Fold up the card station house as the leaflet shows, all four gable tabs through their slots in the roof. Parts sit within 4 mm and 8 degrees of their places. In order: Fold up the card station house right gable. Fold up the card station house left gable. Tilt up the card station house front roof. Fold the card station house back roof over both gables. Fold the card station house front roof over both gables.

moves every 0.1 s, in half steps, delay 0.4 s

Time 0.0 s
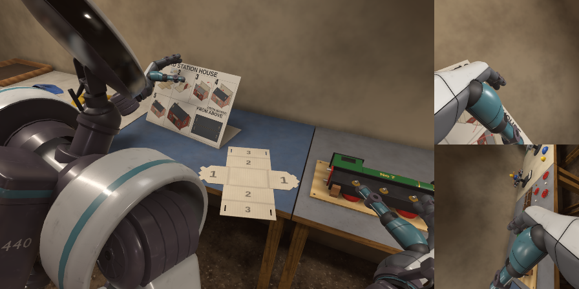C534 R589598347502487599597523501119t521486652i530630654m506630655e497684250 L461586514598485516520531407119t521513652i530370654m506370654e319656447

hold
B496500501
B485500505
B470500511
B456500516
B445500519
B440499521
B440499521
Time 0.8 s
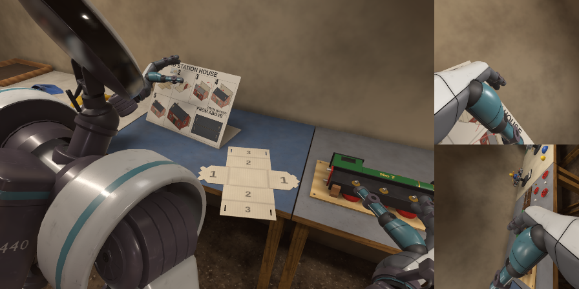C534 R587599347501488599597523502119t521486652i530630654m506630655e496684249 L458587513597485517521530407119t521513652i530370654m506370654e317656444

B444499520
B452500517
B463500513
B477500508
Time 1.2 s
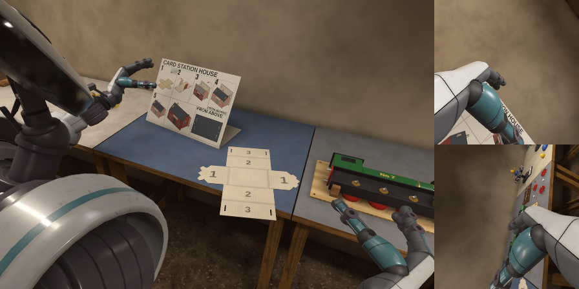C534 R571598337496487599597523507119t521486652i530630654m506630655e487684236 L433586495596485523526531409119t521513652i530370654m506370654e299656422

hold
hold
hold
hold
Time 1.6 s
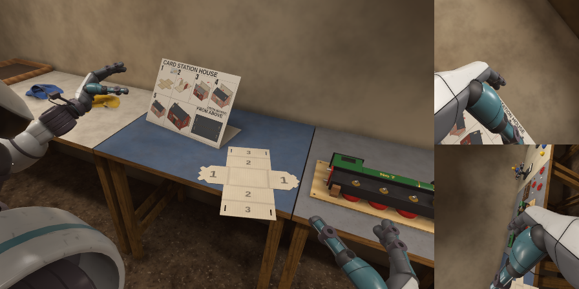C534 R558597328491487599597523512119t521486652i530630654m506630655e479684223 L413586480595485527531531410119t521514652i530370654m506370654e281656399

hold
hold
hold
hold
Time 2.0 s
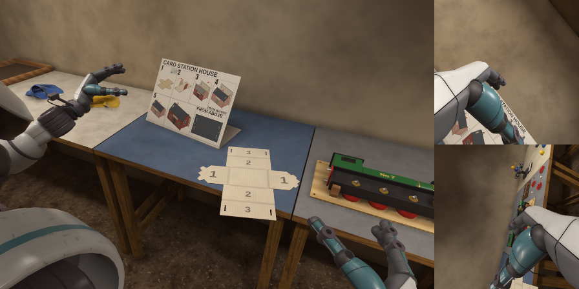C534 R559598329491487599597523512119t521486652i530630654m506630655e478684222 L414587481595485528531531410119t521514652i530370654m506370654e280656397

hold
hold
E500496
E498476
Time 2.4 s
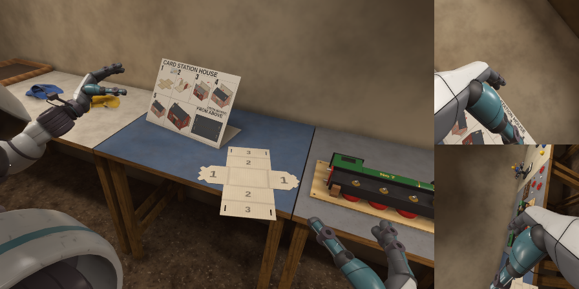C534 R559598328491487599597523512119t521486652i530630654m506630655e478684222 L413586480595485527531531410119t521514652i530370654m506370654e280656397

E495447
E492421
E491412
E492426
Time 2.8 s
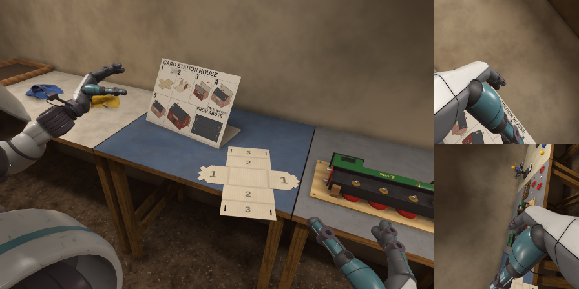C534 R559598328491487599597523512119t521486652i530630654m506630655e478684222 L413586480595485527531531410119t521514652i530370654m506370654e280656397

E495454
hold
hold
hold
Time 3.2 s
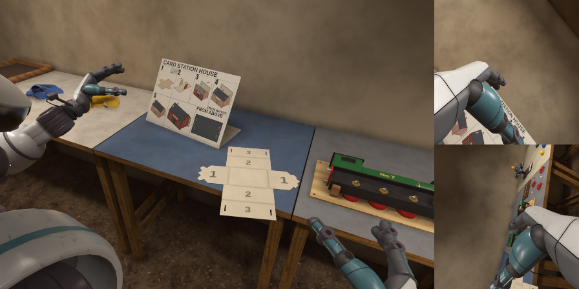C534 R559598328491487599597523512119t521486652i530630654m506630655e478684222 L413586480595485527531531410119t521514652i530370654m506370654e280656397

hold
hold
hold
hold
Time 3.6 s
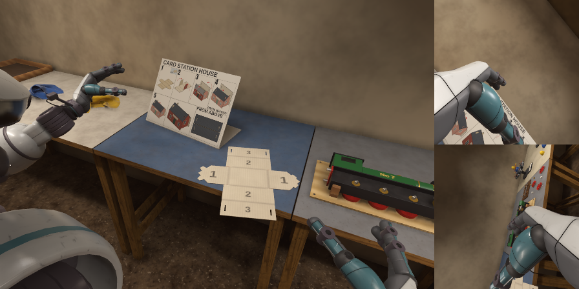C534 R559598328491487599597523512119t521486652i530630654m506630655e478684222 L413586480595485527531531410119t521514652i530370654m506370654e280656397

Li498500500m500515500
Li495500500m500548488
Li493500499m502569459
Li494500499m503557442
Lm503528452
hold
Lm500501493
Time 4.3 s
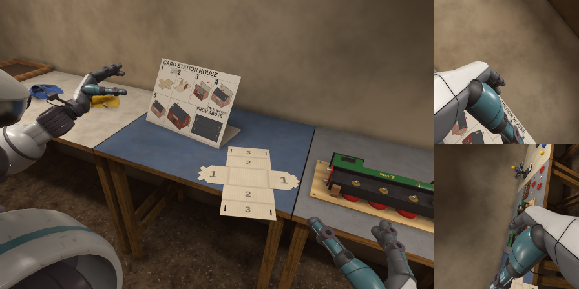C534 R559598328491487599597523512119t521486652i530630654m506630655e478684222 L413586480595485527531531410106t521514652i527371653m506403649e280656397

hold
hold
Ri499500500m500492500
Ri496500500m500468494
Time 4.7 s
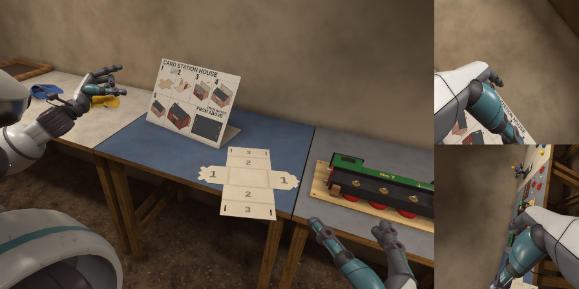C534 R559598328491487599597523512119t521486652i530630654m506630655e478684222 L413586480595485527531531410085t521514652i522371653m509446594e280656397

Ri493500499m501438471
Ri493500499m502436445
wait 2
Rm501497491
Rm501499493
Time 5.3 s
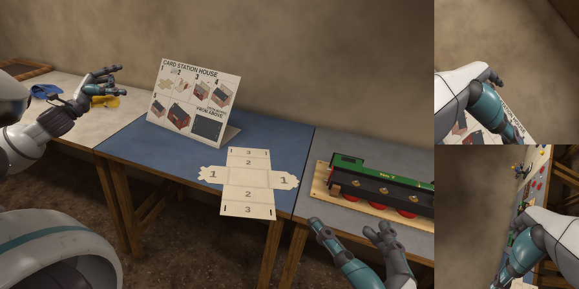C534 R559598328491487599597523512105t521486652i526629653m506595647e478684222 L413586480595485527531531410085t521514652i522371653m508446593e280656397

hold
R497502517497494494500t500503501i500490502 L517512508499500504500t500497501i499511502
R492504545493484487500t500507501i500486502 L549534524494502511500t500493501i499514502
R489506568490478482500t500510501i500485501 L576550537492504520500t500490501i500515501e521462566
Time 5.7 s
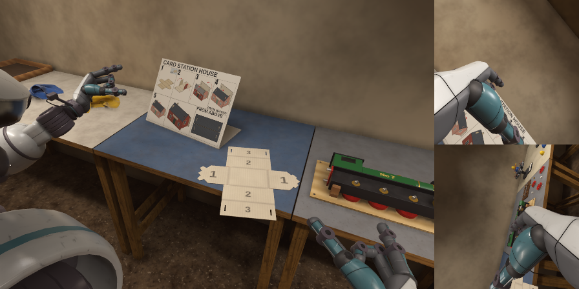C534 R559598328491487599597523512086t521486652i522629653m508555599e478684222 L413586480595485527531531410085t521514652i522371653m508446593e280656397

R487506575489476477500t500511500i500488500 L588554537492506523500t500489500i500512500e524452575
R483504571489476477500t500510500i500489500 L589550527493508524500t500490500i500511500
R480504565490476476500t500510500i500489496 L591546517493510524500t500490500i500511495
R479504564490476476500t500511500i500494498 L593544508496514527500t500489500i500506497
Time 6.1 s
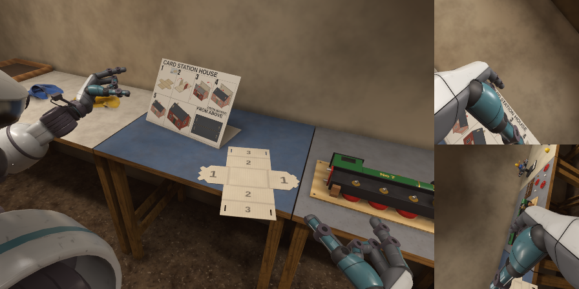C534 R557598332485490598597519516078t522489653i522621654m509554593e481683221 L417589482596489527529530409078t522511653i521380654m508446593e282655400

R479504564490476476500t500510499i500495493 L598542504497516528500t500490499i501505493e545458568
R479504561490476476500t500510494 L598540499499516527500t500490493e550458566
R479506558492478475500t501507498i500496498m500500499 L598536490501518527500t501493498i501504498e552460564
R476506555494478475500t500511501i501488497m500500496 L599534483503520528500t500489501i501511497m500500497e557458562
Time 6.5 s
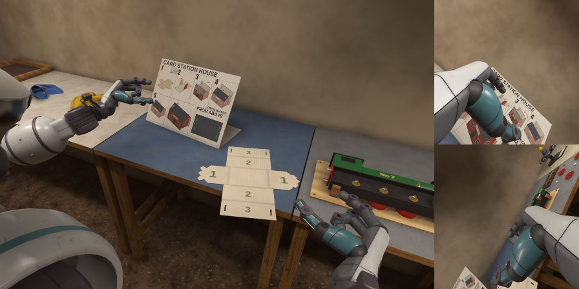C534 R553600347467501595594505532057t522502653i522605654m509554593e494678221 L436601488597505522520530407056t522498653i521396654m508446593e289648415

R476504552494478475500t500498502i500500499m499500500 L599530477504522530500t500502502i500500499m500500499e561456561
R476504549493478473500t500500495m500500501 L598528473507524530500t500500494m500500501e562452557
R476506547493478473500t500502499i500501500m500500501 L595528467508524528500t500498500i500501500m500500499e562450554
R476506544494478475500t499497500i499503500m500500501 L589524465508526528500t500503499i500497500m500500501
